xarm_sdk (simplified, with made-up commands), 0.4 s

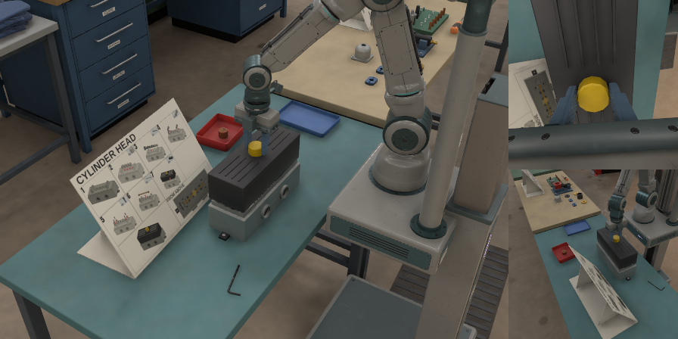R 410 194 204, 0 0 -100, -100 1 0, 41. Camera -289 1296 1144, 43 -66 -61, -84 -54 0
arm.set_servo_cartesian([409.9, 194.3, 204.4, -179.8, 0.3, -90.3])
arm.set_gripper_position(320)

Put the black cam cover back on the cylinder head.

arm.set_servo_cartesian([409.7, 194.0, 194.8, -179.8, 0.2, -90.3])
arm.set_gripper_position(242)
